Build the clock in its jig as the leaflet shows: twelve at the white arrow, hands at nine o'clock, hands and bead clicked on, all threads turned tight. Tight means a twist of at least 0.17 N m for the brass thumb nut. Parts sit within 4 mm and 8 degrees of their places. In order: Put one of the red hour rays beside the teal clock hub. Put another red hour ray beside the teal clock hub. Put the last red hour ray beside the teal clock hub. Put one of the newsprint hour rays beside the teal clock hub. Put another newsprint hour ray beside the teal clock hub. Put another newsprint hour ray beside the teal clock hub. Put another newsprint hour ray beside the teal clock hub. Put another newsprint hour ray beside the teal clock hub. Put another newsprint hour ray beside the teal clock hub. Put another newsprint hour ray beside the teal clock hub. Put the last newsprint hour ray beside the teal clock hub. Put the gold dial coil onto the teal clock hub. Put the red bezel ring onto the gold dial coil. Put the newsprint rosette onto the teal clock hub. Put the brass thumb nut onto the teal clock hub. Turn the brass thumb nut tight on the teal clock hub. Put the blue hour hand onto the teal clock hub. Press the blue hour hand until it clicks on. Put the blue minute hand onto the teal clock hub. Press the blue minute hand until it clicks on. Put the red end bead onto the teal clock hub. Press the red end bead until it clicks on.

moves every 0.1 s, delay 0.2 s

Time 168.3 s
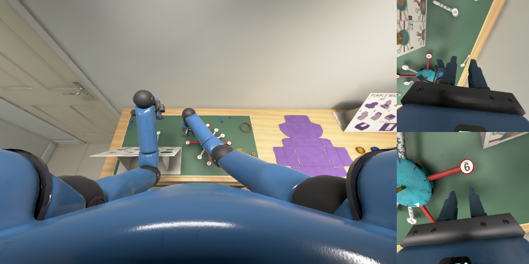C562 R485711357500600495400500509028e525634292 L447656360501594535488466593028e445647276 E500562

hold
hold
hold
B500505500
B500514500
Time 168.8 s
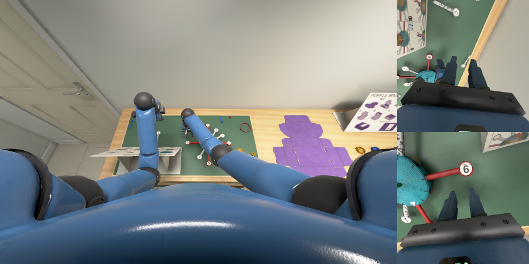C562 R484712357499600495400500505028e524634293 L446657360501594535488466593028e445648274 E500562

L499500500 B501525500
B501534500
B501541501
B500547501
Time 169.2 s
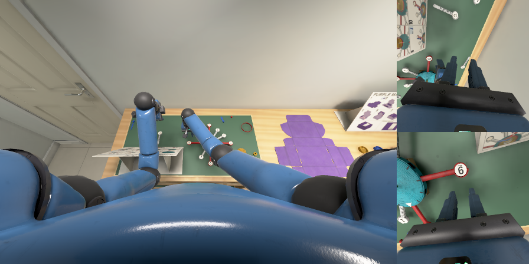C562 R483712357499600495400499505028e522634293 L446657360500594535488466593028e442648274 E500562

B500551500
B501552500
B501552500
B501551500
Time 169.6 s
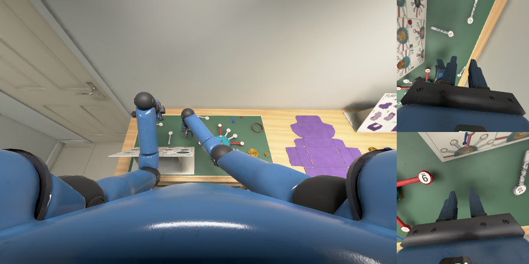C562 R484712357499600495400500505028e525634292 L447657360501594534488466593028e445648274 E500562

B501548500
B501542501
B500535501
B500527500
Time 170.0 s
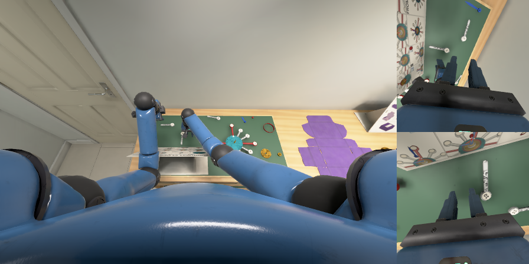C562 R484712357499600495400500505028e524634293 L447657360501594535488466593028e445648274 E500562

B500518500
B500508500
hold
hold
